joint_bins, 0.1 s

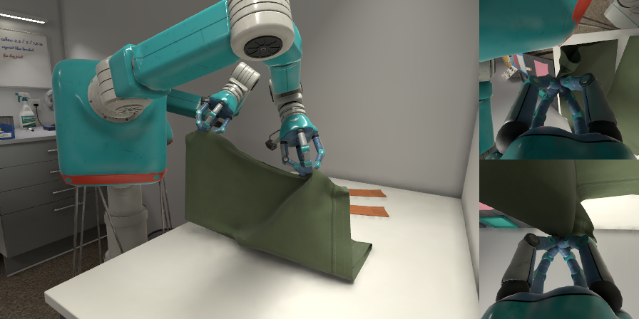R joints 100 70 -100 117 84 -103 85, 411 -386 1022, 2 -61 -79, 93 -28 23, 2, tips 0 -9 120, 6 0 118, 0 6 119, -8 0 119. L joints 78 1 -48 88 109 -86 -1, 222 -159 1084, -63 -39 -67, -1 86 -51, 4, tips 0 10 120, 5 0 117, 0 -8 118, -8 0 119. Torso joints 453. Base. Camera 105 -941 1177, 26 94 -21, 96 -26 2

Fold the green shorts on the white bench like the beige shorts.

128 128 128 129 128 128 128 0 128 128 128 128 128 128 128 128 128 128 128 128 128 128 128 128 128 128 128 0 128 128 128 128 128 128 128 128 128 128 128 128 128 128 128 128
